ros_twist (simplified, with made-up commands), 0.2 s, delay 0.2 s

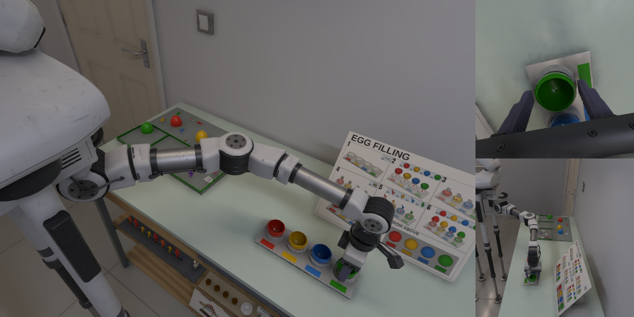R 561 -594 45, 0 0 -100, -100 -2 0, 65. Base. Camera 43 -550 761, 64 41 -65, 58 -82 5

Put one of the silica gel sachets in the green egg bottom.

twist: {linear: {x: 0.013, y: 0.123, z: 0.126}, angular: {x: 0.01, y: 0.00, z: -0.05}}
gripper: {position: 0.040}
cmd_vel: {linear: {x: 0.000, y: 0.000}, angular: {z: 0.00}}
